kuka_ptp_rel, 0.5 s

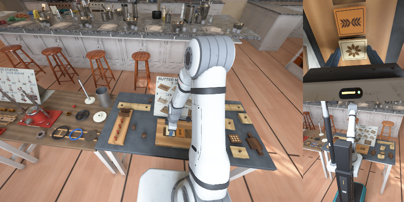R joints -10 33 133 0 15 102, 433 64 847, 0 0 -100, -100 3 0, 67. Torso joints 531. Base. Camera 4 157 1563, 69 6 -72, 8 -100 0

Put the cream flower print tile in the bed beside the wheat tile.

PTP_REL {A1 -0.05, A2 1.82, A3 -0.17, A4 0.04, A5 -1.66, A6 0.01}
GRIP(57.4)
